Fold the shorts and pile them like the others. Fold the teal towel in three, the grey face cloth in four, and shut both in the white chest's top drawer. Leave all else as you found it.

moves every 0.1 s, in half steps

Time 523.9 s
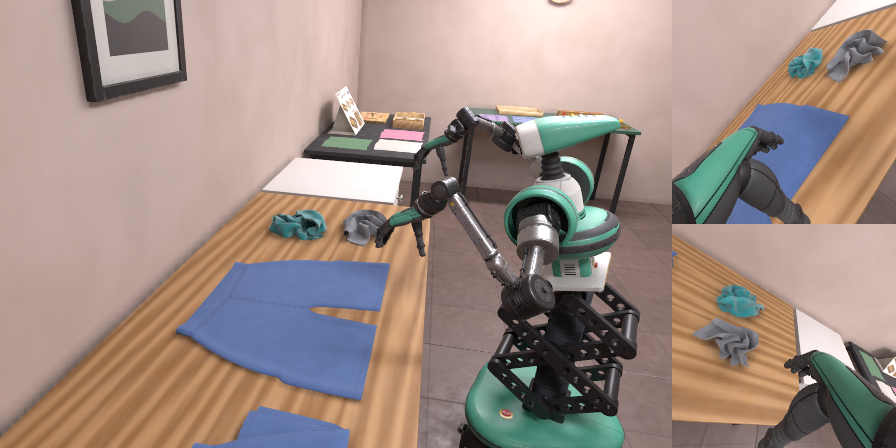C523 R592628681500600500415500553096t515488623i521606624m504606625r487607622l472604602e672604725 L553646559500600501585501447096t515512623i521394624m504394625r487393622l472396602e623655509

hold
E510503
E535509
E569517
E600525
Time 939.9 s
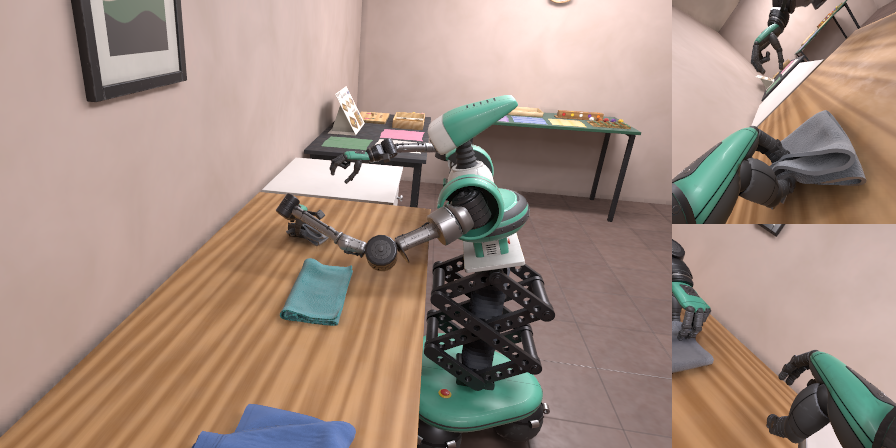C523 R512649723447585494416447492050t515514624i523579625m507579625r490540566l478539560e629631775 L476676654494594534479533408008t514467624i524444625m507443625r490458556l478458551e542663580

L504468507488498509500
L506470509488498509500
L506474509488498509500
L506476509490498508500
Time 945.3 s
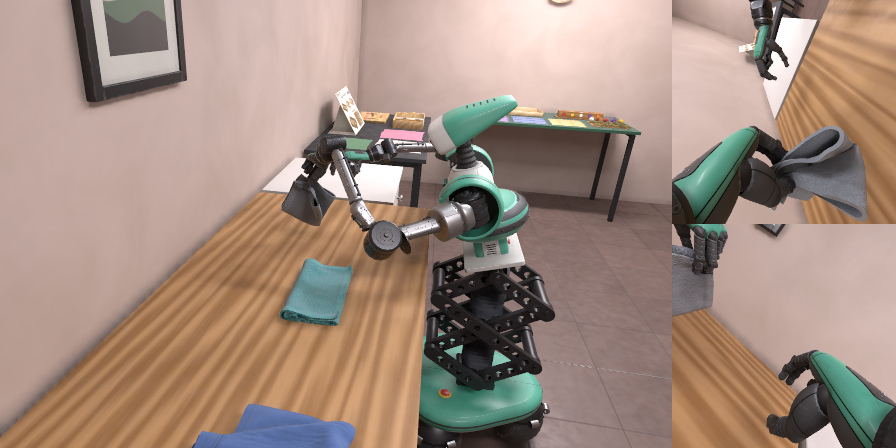C523 R512649722447585494416447492050t515514624i523579625m507579625r490540566l478539560e629631775 L483633644445583507487500401008t514468624i524445625m506445624r489457556l478458551e540647567

B497496500
B494492500
B491488500
B488484500
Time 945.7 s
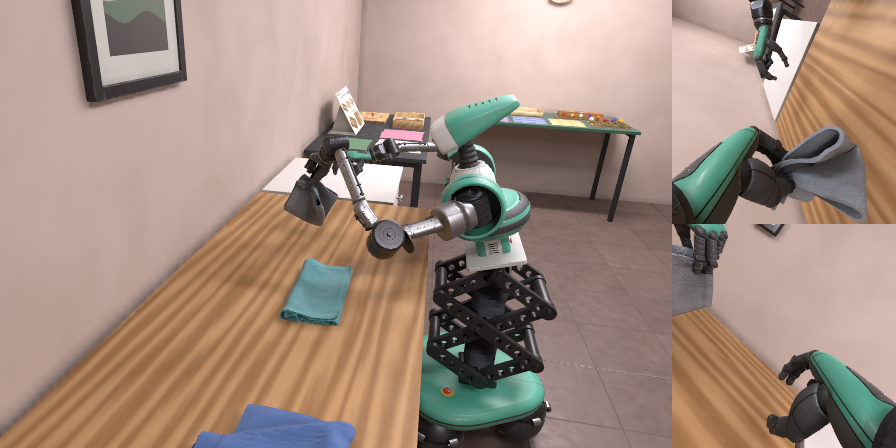C523 R515649725447585494416447492050t515514624i523579625m507579625r490540566l478539560e631631777 L486633647445583507487500401008t514468624i524445625m506445624r489457556l478458551e542647570

B486482500
B483479500
B481475500
B479472500
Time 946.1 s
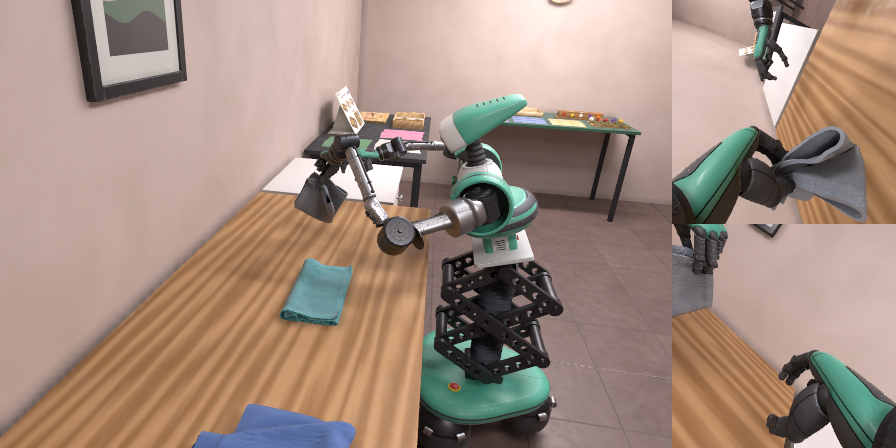C523 R524649732447585494416447492050t515514624i523579625m507579625r490540566l478539560e639631784 L495633654445583507487500401008t514468624i524445625m506445624r489457556l478458551e551647576

B477469499
B474466499
B472464500
B470462500
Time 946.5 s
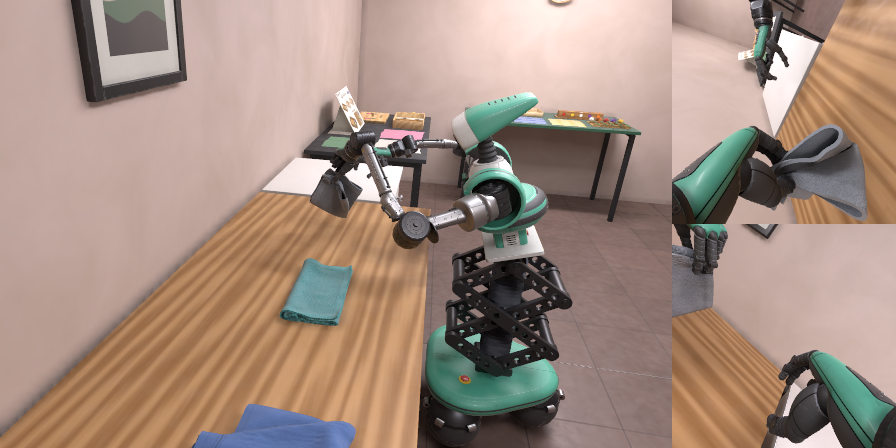C523 R537649744447585494416447492050t515514624i523579625m507579625r490540566l478539560e652631795 L509633666445583507487500401008t514468624i524445625m506445624r489457556l478458551e563647587

B469459500
B467456499
B466455500
B464453499
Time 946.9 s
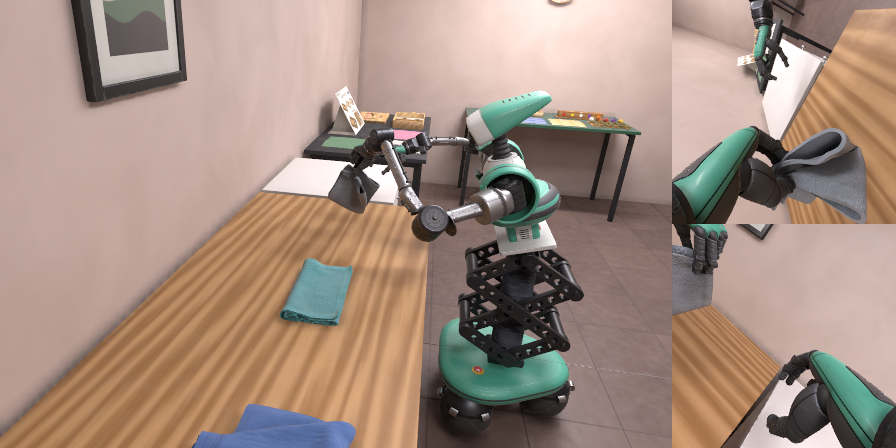C523 R554650759447585494416447492050t515514624i523579625m507579625r490540566l478539560e669631809 L526633681445583507487500401008t514468624i524445625m506445624r489457556l478458551e580647602

B463452500
B462450499
B462450500
B461449499
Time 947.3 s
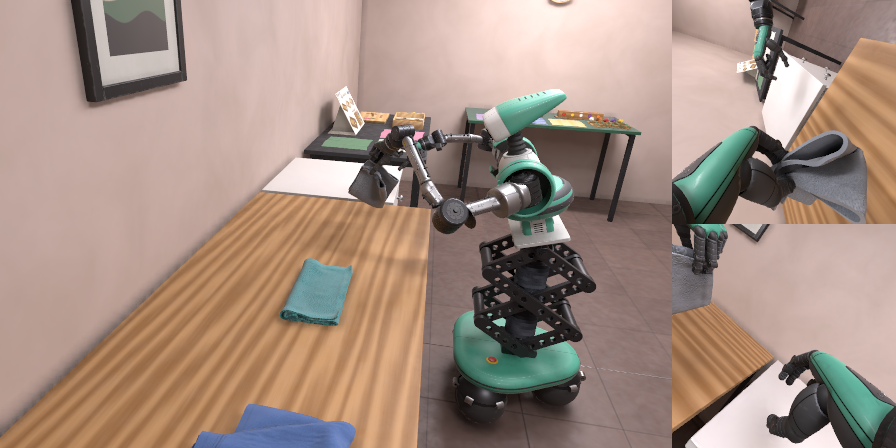C523 R574649775447585494416447492050t515514624i523579625m507579625r490540566l478539560e688631825 L545633697445583507487500401008t514468624i524445625m506445624r489457556l478458551e599647618

B460448500
B460447499
B460447500
B460448499
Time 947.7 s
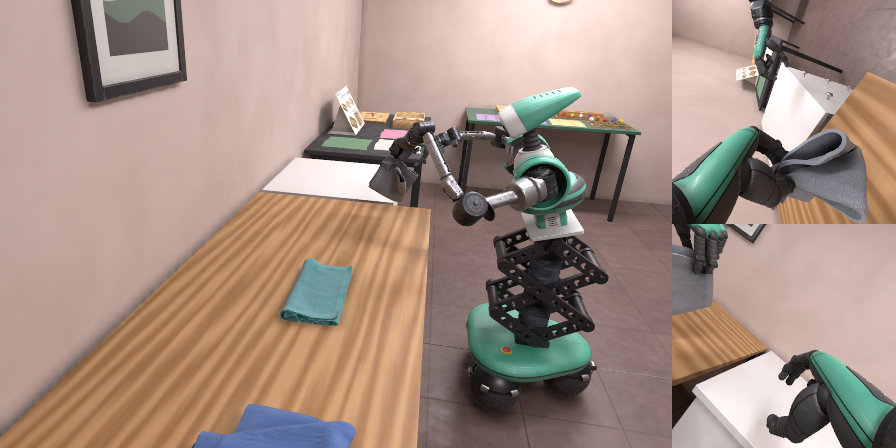C523 R595649793447585494416447492050t515514624i523579625m507579625r490540566l478539560e709631842 L565633715445583507486500401008t514468624i524445625m506445624r489457556l478458551e619647635

B460448500
B461448500
B462449500
B462450499
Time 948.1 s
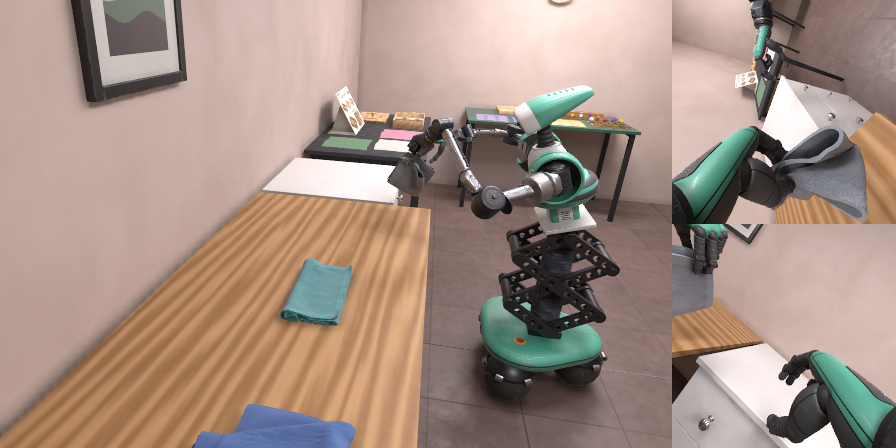C523 R615649809447585494416447492050t515514624i523579625m507579625r490540566l478539560e729631859 L585633732445583507486500401008t514468624i524445625m506445624r489457556l478458551e639647652

B463452499
B464453500
B466455500
B467457500
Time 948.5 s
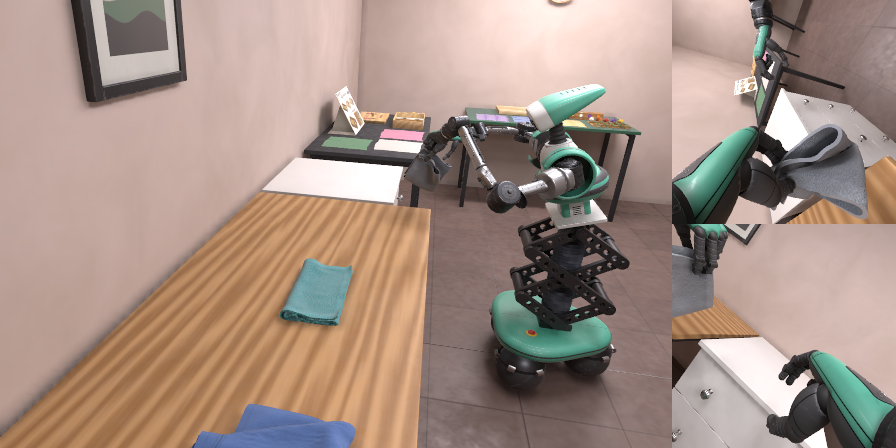C523 R633649825447585495416447492050t515514624i523579625m507579625r490540566l478539560e748631874 L604633747445583507486500401008t514468624i524445625m506445624r489457556l478458551e657647667

B469459499
B470461499
B472463499
B474466500
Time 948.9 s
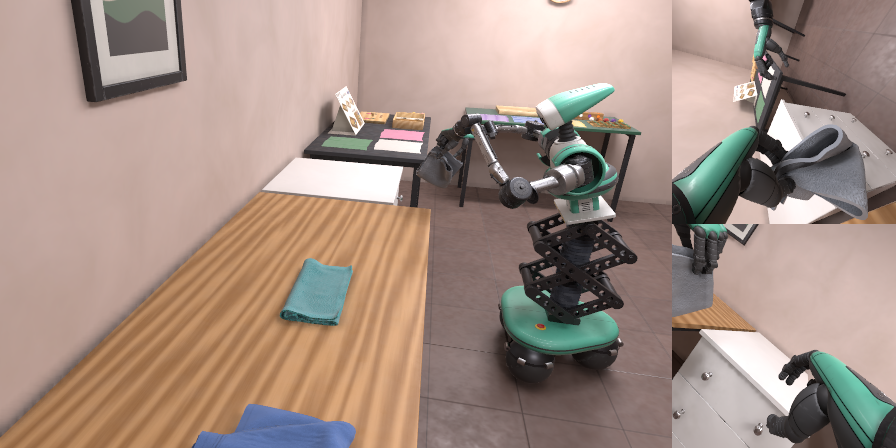C523 R646649836447585495416447492050t515514624i523579625m507579625r490540566l478539560e763631887 L617633758445583508486500401008t514468624i524445625m506445624r489457556l478458551e673647681

B476469500
B479472500
B481475500
B483478500
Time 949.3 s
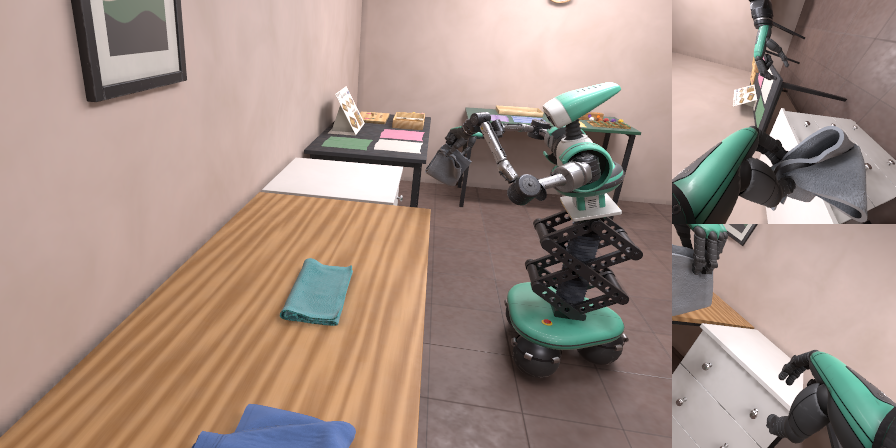C523 R659649846447585495416447492050t515514624i523579625m507579625r490540566l478539560e774631897 L629633769445583508486500401008t514468624i524445625m506445624r489457556l478458551e684647690

B485481500
B488485500
B491488500
B494492500
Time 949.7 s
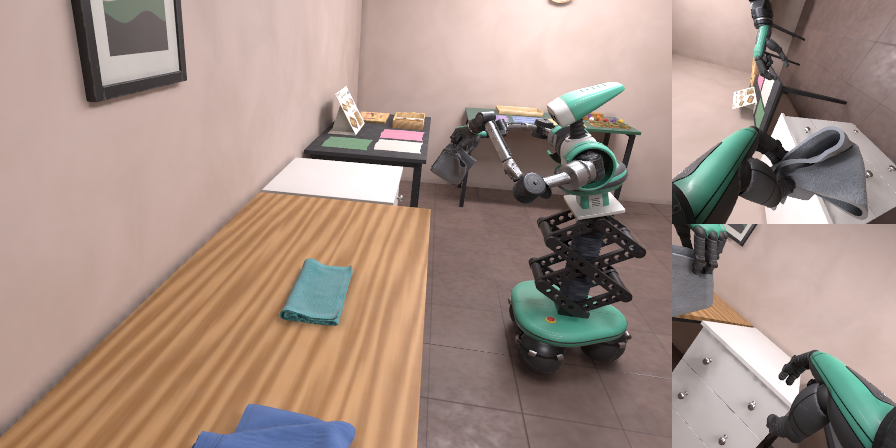C523 R665649851447585495416447492050t515514624i523579625m507579625r490540566l478539560e781631902 L635633773445583508486500401008t514468624i524445625m506445624r489457556l478458551e690647695

B497495500
hold
hold
hold
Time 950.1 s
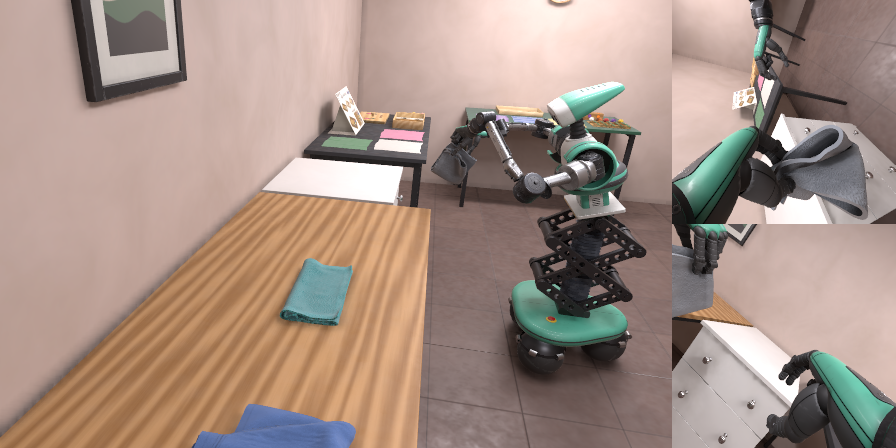C523 R665649852447585495416447492050t515514624i523579625m507579625r490540566l478539560e782631903 L636633774445583508486500401008t514468624i524445625m506445624r489457556l478458551e691647696

hold
hold
hold
hold
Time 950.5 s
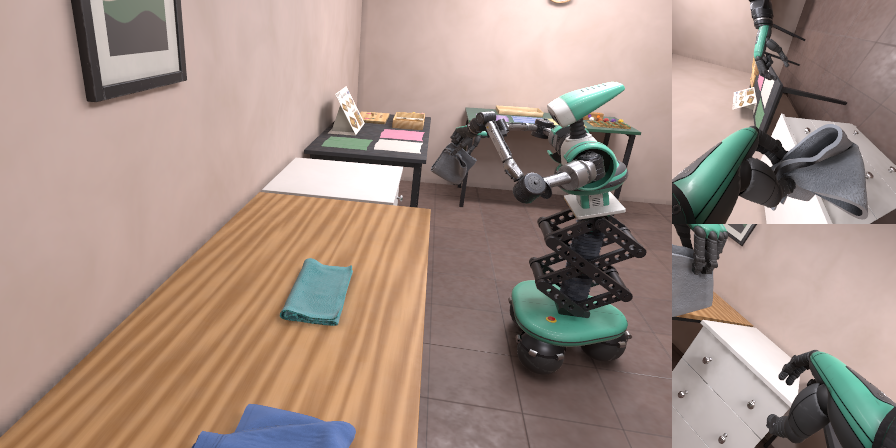C523 R665649852447585495416447492050t515514624i523579625m507579625r490540566l478539560e782631903 L636633774445583508486500401008t514468624i524445625m506445624r489457556l478458551e691647696

hold
hold
hold
hold
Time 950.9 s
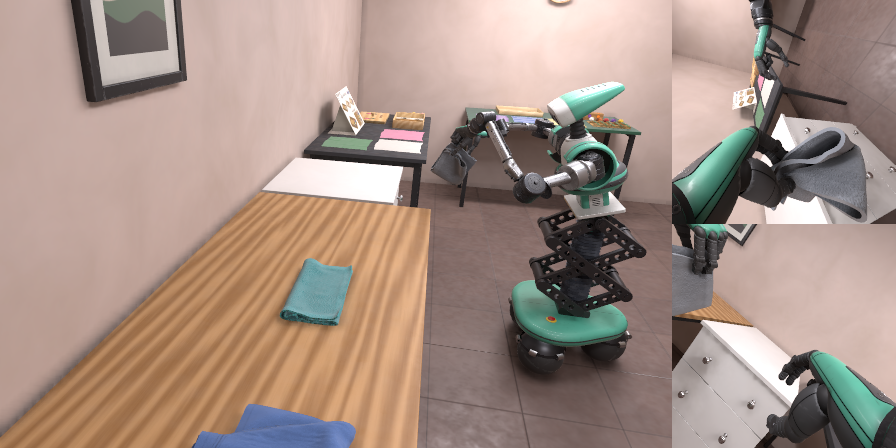C523 R665649852447585495416447492050t515514624i523579625m507579625r490540566l478539560e782631903 L636633774445583508486500401008t514468624i524445625m506445624r489457556l478458551e691647696

hold
hold
hold
hold
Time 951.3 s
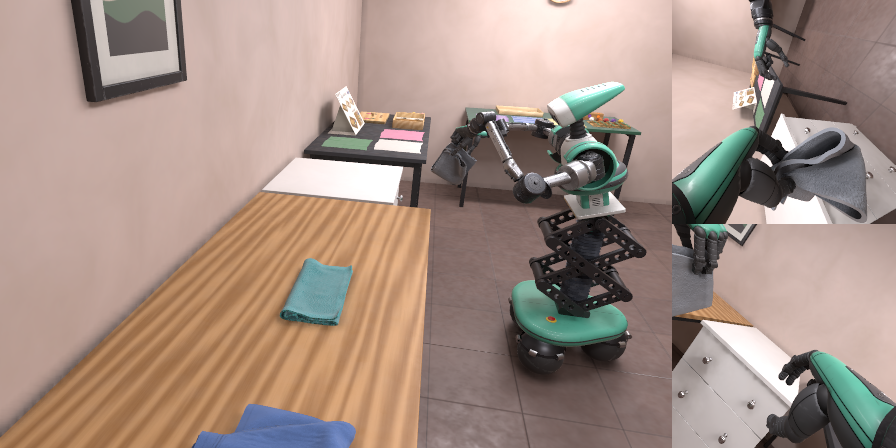C523 R665649852447585495416447492050t515514624i523579625m507579625r490540566l478539560e782631903 L636633774445583508486500401008t514468624i524445625m506445624r489457556l478458551e691647696

hold
hold
hold
hold
